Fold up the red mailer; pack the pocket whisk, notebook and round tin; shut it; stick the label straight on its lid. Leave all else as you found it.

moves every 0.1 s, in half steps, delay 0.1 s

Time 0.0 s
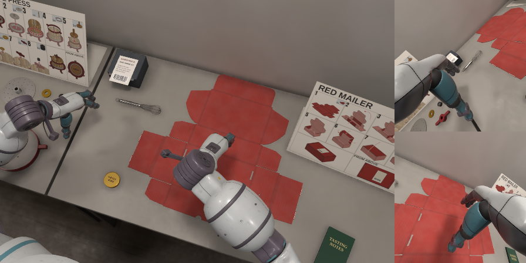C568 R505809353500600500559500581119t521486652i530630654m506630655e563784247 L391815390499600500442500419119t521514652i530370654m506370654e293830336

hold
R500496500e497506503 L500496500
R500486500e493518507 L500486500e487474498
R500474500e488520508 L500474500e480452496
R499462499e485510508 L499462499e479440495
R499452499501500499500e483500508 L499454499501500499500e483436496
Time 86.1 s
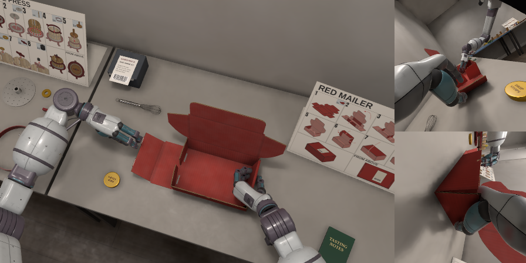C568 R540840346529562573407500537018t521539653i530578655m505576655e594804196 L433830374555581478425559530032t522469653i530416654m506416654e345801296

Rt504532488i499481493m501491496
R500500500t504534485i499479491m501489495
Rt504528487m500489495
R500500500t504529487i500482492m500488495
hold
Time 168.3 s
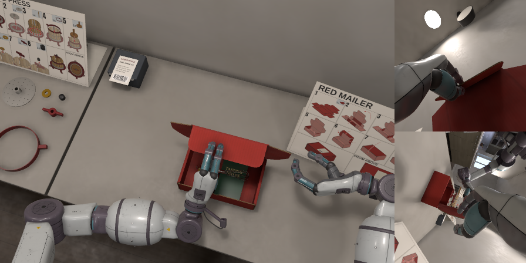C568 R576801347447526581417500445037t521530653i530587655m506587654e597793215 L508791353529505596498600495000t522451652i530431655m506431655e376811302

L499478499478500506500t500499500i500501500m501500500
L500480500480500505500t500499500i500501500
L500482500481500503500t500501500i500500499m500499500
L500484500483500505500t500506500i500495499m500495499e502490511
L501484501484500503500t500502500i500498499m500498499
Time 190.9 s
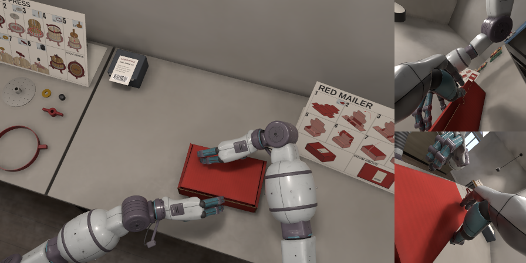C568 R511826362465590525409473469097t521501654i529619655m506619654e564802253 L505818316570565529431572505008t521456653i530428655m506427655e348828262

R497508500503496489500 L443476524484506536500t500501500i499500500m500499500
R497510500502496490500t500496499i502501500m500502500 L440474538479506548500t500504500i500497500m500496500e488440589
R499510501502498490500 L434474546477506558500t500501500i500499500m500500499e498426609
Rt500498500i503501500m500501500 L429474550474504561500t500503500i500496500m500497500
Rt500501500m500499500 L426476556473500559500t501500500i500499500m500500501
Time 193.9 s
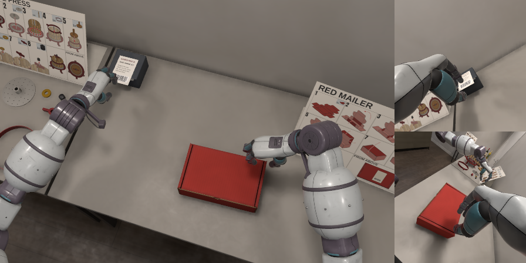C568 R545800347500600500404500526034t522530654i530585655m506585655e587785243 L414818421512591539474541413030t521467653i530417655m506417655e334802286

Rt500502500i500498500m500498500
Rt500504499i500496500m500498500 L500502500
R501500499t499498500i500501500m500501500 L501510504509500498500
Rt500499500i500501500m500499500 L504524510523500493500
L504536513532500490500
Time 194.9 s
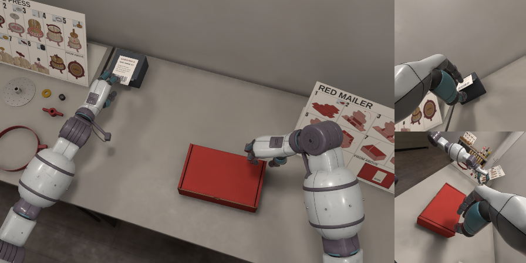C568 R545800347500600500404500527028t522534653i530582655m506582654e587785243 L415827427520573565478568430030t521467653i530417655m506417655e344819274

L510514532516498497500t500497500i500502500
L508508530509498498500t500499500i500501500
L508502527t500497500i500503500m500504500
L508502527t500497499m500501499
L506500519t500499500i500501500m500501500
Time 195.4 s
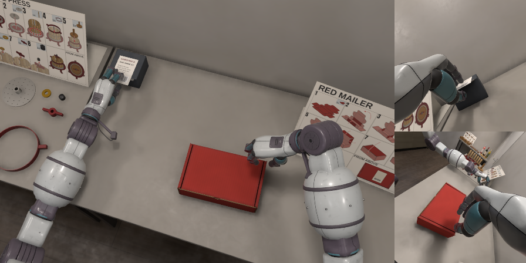C568 R545800347500600500404500527028t522534653i530582655m506582654e587785243 L417830435522564573481576438026t521465653i530419655m506419655e355825275

L502498509t500499500i500501500m500501500
Lt500495499i500504499m500503500
Lt500499500i500502500m500501500
Lt500497500i500504500m500504500
Lt500498500i500504500m500504500
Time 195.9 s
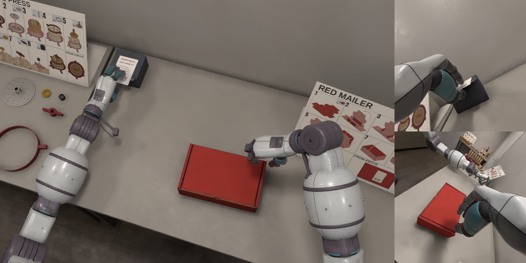C568 R545800347500600500404500527028t522534653i530582655m506582654e587785243 L418830437522564573481576438017t522460653i530423654m506422654e357824278

Lt500497500i500505500m500505500
Lt500497500i500505500m500505500
Lt500497500i500505500m500505500
Lt500497500i500505500m500505500
Lt500496501i501500500m500499500
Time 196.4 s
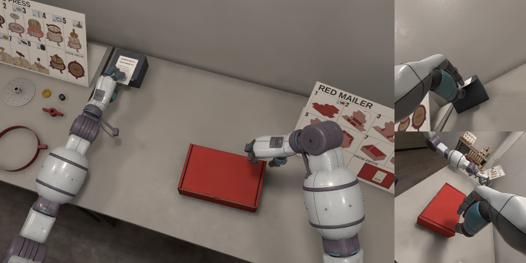C568 R545800347500600500404500527028t522534653i530582655m506582654e587785243 L418830437522564573481577438009t522457653i530429655m506428655e357824278

Lt500496500i500499499
Lt500499499i500503499m500502499
Lt500496498i500508498m500505499
Lt500493497i500510497m500506498
L500504500t501489497i499510497m500505498
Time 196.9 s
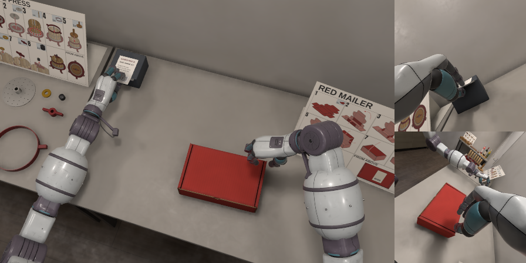C568 R545800347500600500404500527028t522534653i530582655m506582654e587785243 L418830437522564573481577439005t522455653i530430655m506429655e357824278

Lt501491497i499509497
Lt501493498m501505498
hold
hold
Li500509497
hold
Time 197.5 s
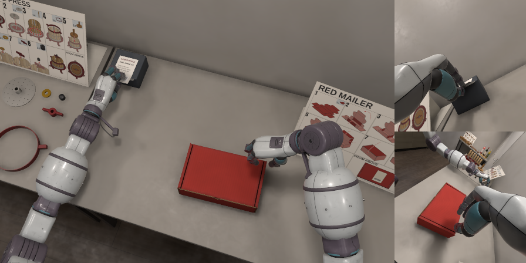C568 R545800347500600500404500527028t522534653i530582655m506582654e587785243 L418829437522564574481577439000t522451652i530431655m506430654e357824278

hold
L499498496500500500500
L498488491503500500500
L495476483504500499500t501495498
L492466473509500498500t501494499i499509497
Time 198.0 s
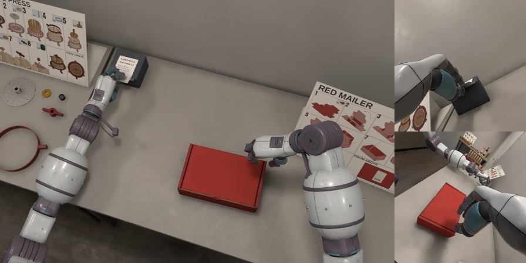C568 R545800348500600500404500527028t522534653i530582655m506582654e587785242 L418829437522563574482578440000t522451652i530432655m506431654e357825277

L491462466511500498500t501494499
L489464458513500496500t501494498i500505498
L490466447513500496500t501493498i500506498m500503499
L495470437510502496500
L515470433504504499500
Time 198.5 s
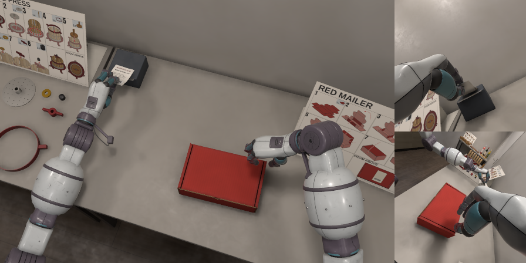C568 R545800347500600500404500527028t522534653i530582655m506582654e587785242 L416819427524555580484583447000t522451652i530435654m506433654e355829267

L538472431499506501500
L563474433491508505500
L577478433484510506500e472488498
L583476434484510506500e473482508
L583480434484510506500e481484515
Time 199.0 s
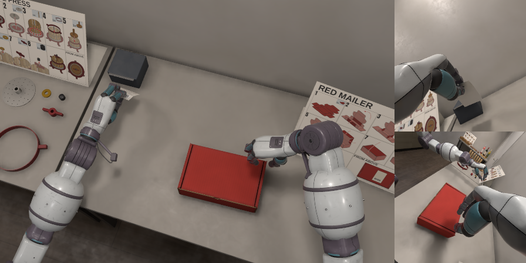C568 R545800347500600500404500527028t522534653i530582655m506582654e587785243 L427811409527559576479581445000t522451652i530435654m506433654e350831259

L583476434484510506500e490486519
L584478432483512508500e499490523
L586478434486510505500e514496522
L584482432487508504500e529508514
L584484432491504502500e548520505
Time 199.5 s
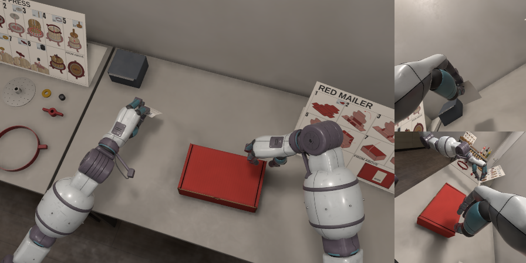C568 R545800347500600500404500527028t522534653i530582655m506582654e587785243 L449806390529570565470571437000t522451652i530435654m506433654e350829263

L584484432494502503500
L586488431497500500500
L584490429500498497500
L586494428504494496500
L586496428509492495500
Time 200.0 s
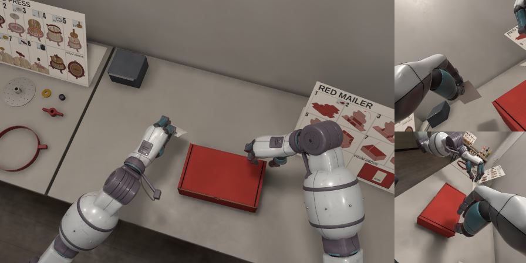C568 R545800347500600500404500527028t522534653i530582655m506582654e587785243 L471802371529573562469569434000t522451652i530435654m506433654e368838260

L587500427513490494500e605542425
L587500427515488492500e580528439
L586502428515486492500e553516463
R496502501 L586504428515486492500e536506484
R486512505 L586506428517486492500e533502500
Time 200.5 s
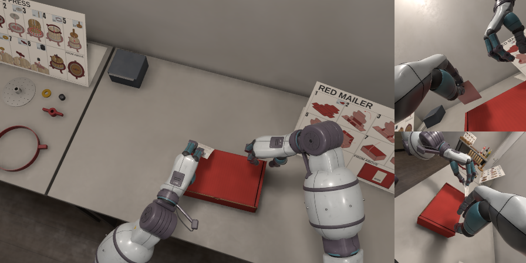C568 R545800347500600500404500527028t522534653i530582655m506582654e587785243 L494801352527564572480577439000t522451652i530435654m506433654e391847244

R473520508500498500500 L586506431517486492500e532498517
R467526511 L577510442515488492500e529494533
R465524512500498500500 L566510460512490492500e524488545
R465528512 L541524492507494496500e510484553
R468524510500498500500 L523532520e501488540
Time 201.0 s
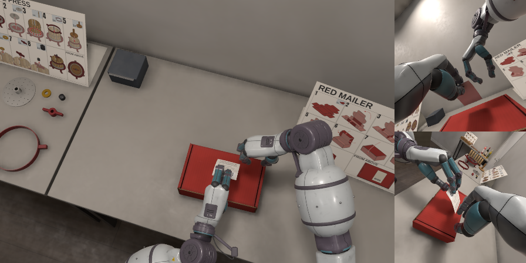C568 R539805350500600500403500525028t522534653i530582655m506582654e584787245 L515802335522551583494586449000t522451652i530435654m506433654e399846249

R478516506 L507526523e498494518
Le500498506
hold
hold
hold
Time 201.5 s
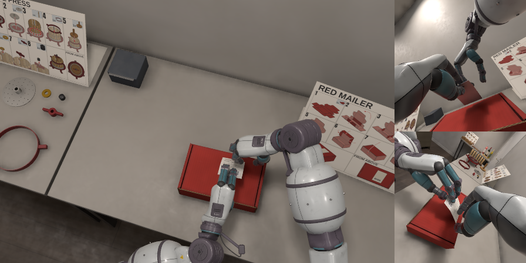C568 R534808351500600500403500524028t522534653i530582655m506582654e582789246 L518807338522550584494586450000t522451652i530435654m506433654e399845254

hold
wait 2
L500500500
hold
hold
R486506502 L499510499499498501500
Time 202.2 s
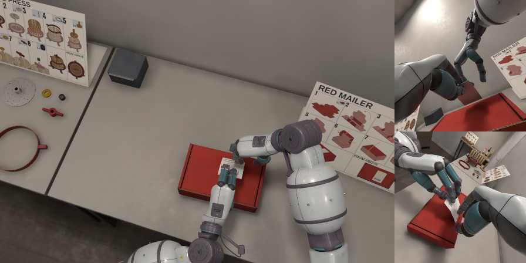C568 R534808351500600500403500525028t522534653i530582655m506582654e582789246 L518807338522550584494586450000t522451652i530435654m506433654e399844254

R473512503 L499518496497496500500
R466516501 L500524494
R467514503 L499522496499498501500
R466516501 L497522494497498503500
R466516501 L499520493496498501500e497502494
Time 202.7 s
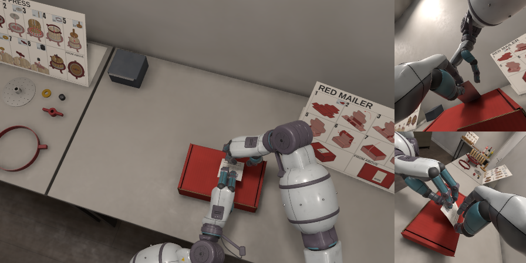C568 R528811352500600500403500525028t522534653i530582655m506582654e579791247 L518811337520551584495586449000t522451652i530435654m506433654e399845251

R470516500 L499520490494500500500
R476514500 L499520490496500501500
R482518498 L498518491496500501500
R488520495 L499516493496500501500
R495522494 L499516493496500501500
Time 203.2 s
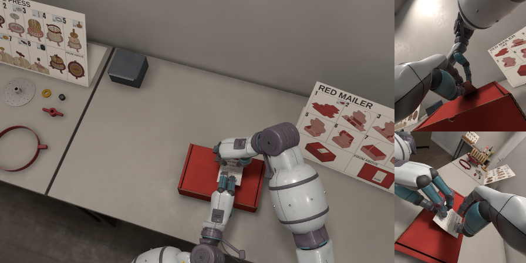C568 R521815352500600500403500525028t522534653i530582655m506582654e576794248 L517817335519555581494583445000t522451652i530435654m506433654e398846249

R497522494 L499514493496500501500
R499522493 L499508496
R497520494
R499518496
R500516497
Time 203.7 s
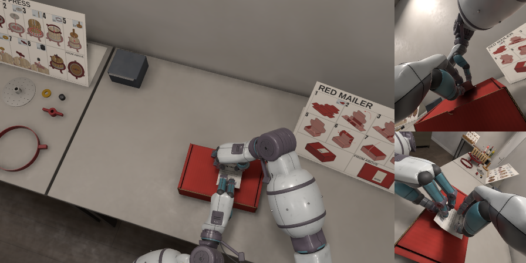C568 R520821350500600500403500525028t522534653i530582655m506582654e576797246 L517820334518557580494582443000t522451652i530435654m506433654e398846247

R500516497
R500518497
hold
Lt501494498i500505498
R501516499i501501501 Lt500498499i500502499m500501500
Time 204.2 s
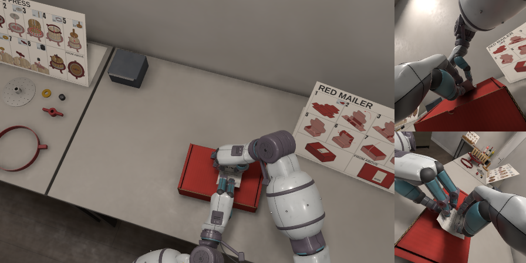C568 R519823349499600500403499525027t522534653i529581654m506582654e576798245 L517820334518557580494582443000t522451652i530435654m506433654e398846247

Lt501500500i500499500m500499500
Lt500500499
Rt499500500 Lt500500499i500498500m500498500
Ri500502501 Lt500499499m500498500
Lt500501500i500496500m500496500
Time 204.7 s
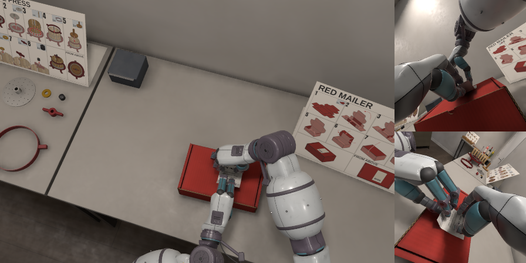C568 R519823349499600500403499525027t522534653i530581654m506582654e576798245 L517820334518557580494582443002t522455653i530434654m506432654e398846247

Ri500503501 L500500500t500504500i500491500m500493500
Lt500505500m500494501
Rt499500501 Lt500504500i500494501m500496501
Lt500502500
Ri500503501
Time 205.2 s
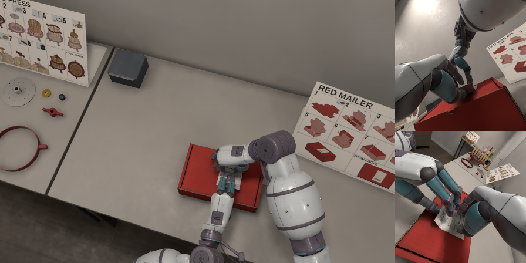C568 R519823349499600500403499525026t522535653i530581655m506582654e576798245 L517820334518557580494582443018t522463653i530425654m506425654e398846247

hold
Lt500499499
Ri500503500 Lt500498499m500499500
Rt498498500 L500500500
L498502491t500497500
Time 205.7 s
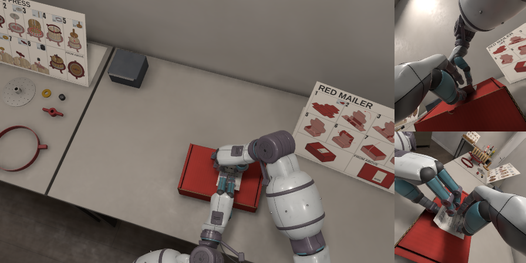C568 R519823349500600500403500525026t522535654i530582655m506582654e576798245 L517820334518557580494582443020t522464653i530424655m506424654e398846247

L497504484
Rt498497500 L496502477t499496499
L494500473t499497499e492502488
Rt496497500 L493500466t499497499e489502485
Ri499500500 L491498460e488504478
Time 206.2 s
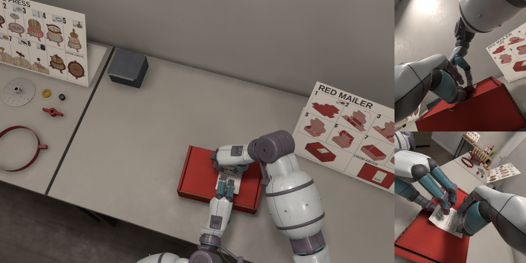C568 R519823349500600500403500525027t524535653i530583655m506582654e576798245 L516821330518557580494582443018t522462653i530424655m506424654e396847245

Rt494497500 L488496457t499497499e487504474
L484492461t499498499i500499500m500499500e486504475
Rt493497500 L475486472t499498499e478502482
Rt497501500i500498500 L464484484t499499499e469500490
Rt500507499i500495499m500498500 L456482493i500499500e463498495
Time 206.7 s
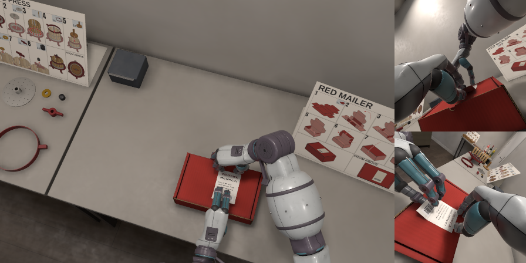C568 R519823349500600500403500525028t521534653i529583654m506582654e576798245 L512819321519557580494582443018t521461653i530423655m506423654e392848240

Rt501511497i500492498m500497499 L456484502t500502501i500499500m500499500e462496499
Rt500500501i501499500m500501500 L457482503i500499500e465494500
Rt500498501 L457484503t501502501i500498500m500498500e462494499
Rt499495502i500505502 L456484502e462494499
Rt499494501i500504501 L457484503i500499500e465494500
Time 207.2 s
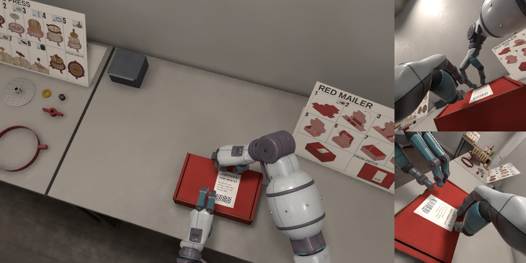C568 R520823349500600500403500525022t522538653i530579654m506581654e576798245 L500814320519557580494582443021t521463653i530422655m506422655e382847239

Rt499494501i500504501 L473490503e479496500
Rt499494501i500505501 L491498502
Rt499494501i500505501
Rt499493501i500505501
Ri500505501
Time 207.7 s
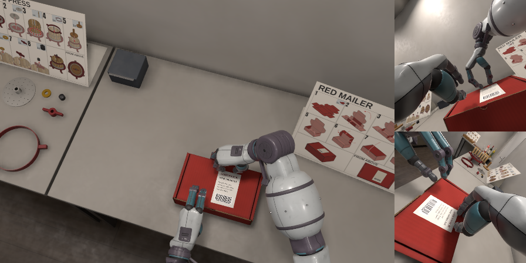C568 R519823349500600500403500524024t522537653i530580654m506582654e576798245 L494812321519557580494582443022t522463654i530421655m506421655e376846240

Rt498492501i500506501
hold
Rt498492501 L503502503
hold
Rt498492502
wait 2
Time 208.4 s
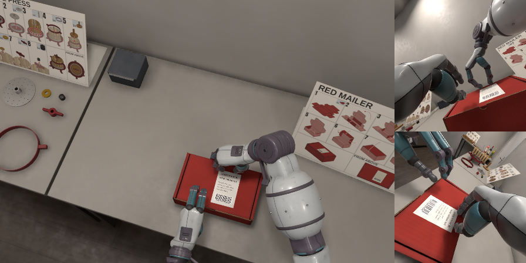C568 R519823349500600500403500524027t521535653i530582654m506582654e576798245 L494812321518557580494582443022t522463654i530421655m506421655e377846240

R503508500 L491498502
R503502500i500502501e506494497 L483496505t500501500m500499500
R501496499t499493501i500501501 L473492506t500502500i500499500
R502490496i500498500 L463488507t500501500
R498490486500502500500t501503499i500496499 L453484507t500502500i500497500m500498500
